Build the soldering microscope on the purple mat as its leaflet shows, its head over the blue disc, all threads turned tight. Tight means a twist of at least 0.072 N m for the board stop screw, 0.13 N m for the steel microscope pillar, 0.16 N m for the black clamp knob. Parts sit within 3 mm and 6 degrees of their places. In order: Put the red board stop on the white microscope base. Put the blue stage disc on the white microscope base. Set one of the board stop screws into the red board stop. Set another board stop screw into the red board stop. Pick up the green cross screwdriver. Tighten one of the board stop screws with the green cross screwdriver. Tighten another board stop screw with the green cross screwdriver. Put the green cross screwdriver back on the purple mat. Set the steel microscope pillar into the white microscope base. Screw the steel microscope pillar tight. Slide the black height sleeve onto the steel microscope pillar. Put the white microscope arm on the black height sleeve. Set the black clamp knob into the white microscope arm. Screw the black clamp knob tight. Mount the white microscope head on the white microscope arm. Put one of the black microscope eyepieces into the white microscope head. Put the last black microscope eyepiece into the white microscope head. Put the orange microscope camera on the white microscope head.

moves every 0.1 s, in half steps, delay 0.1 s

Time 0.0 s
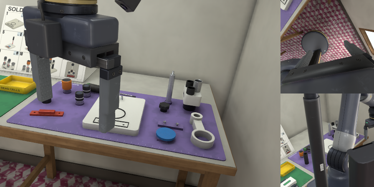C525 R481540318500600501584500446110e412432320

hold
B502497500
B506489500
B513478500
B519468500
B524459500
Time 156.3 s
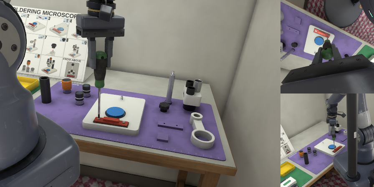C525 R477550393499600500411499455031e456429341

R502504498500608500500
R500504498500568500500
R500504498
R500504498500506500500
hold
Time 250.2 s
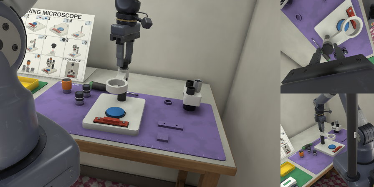C525 R491559431500600500465500406044e468445371

R500498498500380500500
R500498498500380500500
R500500498500380500500
R500500498500382500500
R500498498500382500500
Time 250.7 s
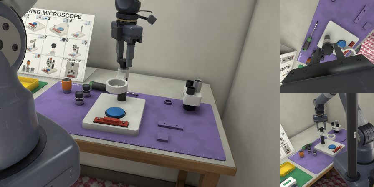C525 R491559431500600500570501429044e468445371

R500498498500382500500
R500498498500382500500
R500500498500382500500
R500498498500380500500
R500498498500380500500
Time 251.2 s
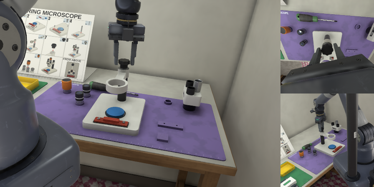C525 R491559431499600500595501532044e468445371

R500498498500380500500
R500500498500382500500
R500500498500382500500
R500498498500380500500
R500498498502382500500
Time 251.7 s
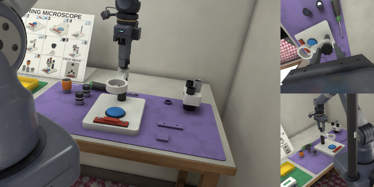C525 R491559431499600500513500599044e468445371

R500498498502380500500
R500500498500382500500
R500498498500390500483
R500498498500430500500
R500498498500474500500
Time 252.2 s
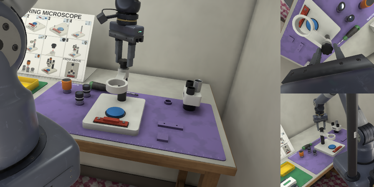C525 R491559431499600500420499560038e468445371

R500500498
R500500498502508500500
R500500498500550500500
R500500498500594500500
R500500498500616500500
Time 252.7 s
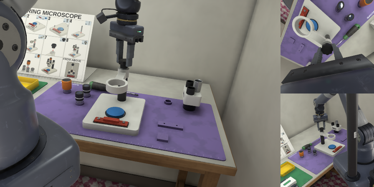C525 R491559431499600500435500576036e468445371

R500500498500618500500
R500500500500618500500
R500500500500618500500
R500500500500618500500
R500500500500620500500
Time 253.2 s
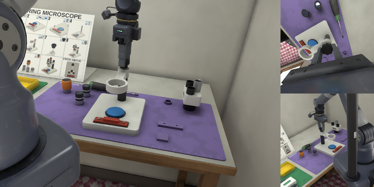C525 R491559431499600500539500592036e468445371

R500500500500620500500
R500500500500618500500
R500500500500618500500
R500500500500622500500
R500500500500620500500
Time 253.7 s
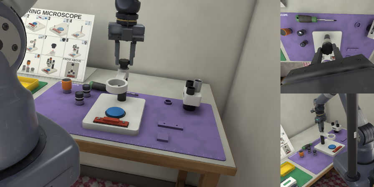C525 R491559431499600500600501505036e468445371

R500500500500618500500
R500500500500620500500
R502500500500618500500
R502500500500622500500
R502500500500622500500
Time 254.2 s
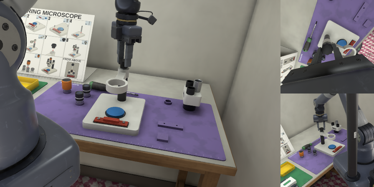C525 R491559431499600500549500413036e468445371

R502500500500620500500
R502500500500620500500
R502500500500622500500
R502500500500620500500
R502500498500618500500
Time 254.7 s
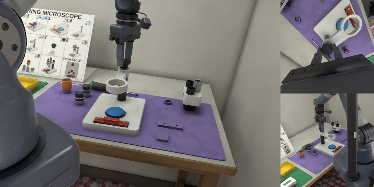C525 R491559431499600500441500419036e468445371

R502500498500618500500
R500500498500620500500
R500500498500610500500
R500500498500568500500
R500500498500524500500
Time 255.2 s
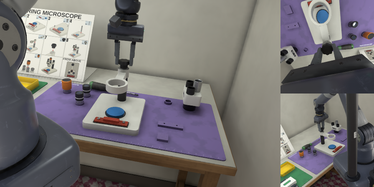C525 R491559431499600500400499510036e468445371

hold
hold
R500500498500500500510
R500500498500500500508
hold
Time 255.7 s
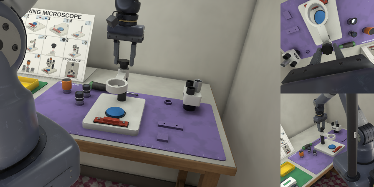C525 R491559431499600500401499515045e468445371

hold
R500498498500492500500
R500498498500450500500
R502498498500406500500
R502498498500384500500
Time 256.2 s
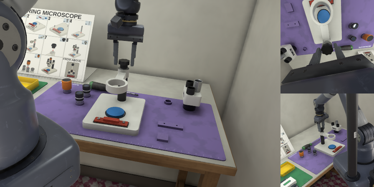C525 R491559431500600500401500489044e468445371

R500498498500382500500
R500500498500380500500
R500500498500382500500
R500498498500380502500
R500498498500380502500
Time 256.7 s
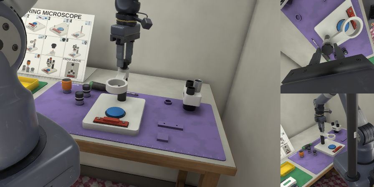C525 R491560431500600500467500406044e468445371

R500498498500382500500
R500500498502382500500
R500498498502380500500
R500498498500382500500
R500498498500380500500
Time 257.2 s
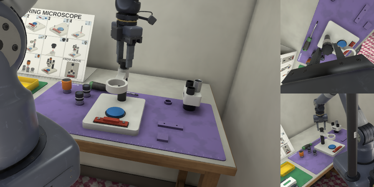C525 R491559431499600501570501429044e468445371

R500500498500380500500
R500500498500380500500
R500498498500380500500
R500498498500380500500
R500498498500382500500
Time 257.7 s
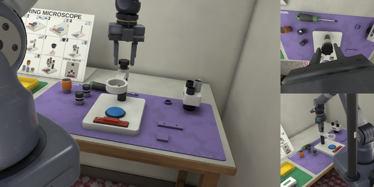C525 R491559431499600500595501532044e468445371

R500500498500380500500
R500500498502380500500
R500498498502382500500
R502498498500380500500
R502498498500380498500
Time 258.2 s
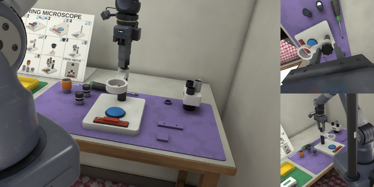C525 R491559431499600500512500599044e468445371

R500500498500382500500
R498498498500380500500
R500498498502390500483
R500498498502432500500
R500498498500476500500
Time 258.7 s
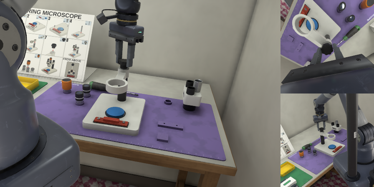C525 R491559431500600500420499560036e468445371

hold
R500498498500508500500
R500500498500550500500
R500500498500596500500
R500500498500616500500
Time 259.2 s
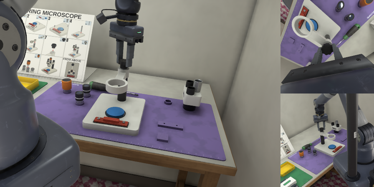C525 R491559431499600500434499575035e468445371

R500500498500620500500
R500500500500620500500
R500500500500620500500
R500500500500618500500
R500500500500618500500
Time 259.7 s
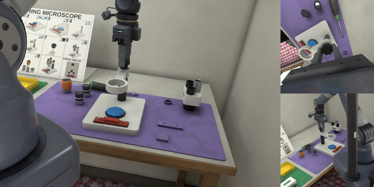C525 R491559431500600500539500592035e468445371

R500500500500620500500
R500500500500620500500
R500500500500620500500
R500500500500618500500
R500500500500618500500
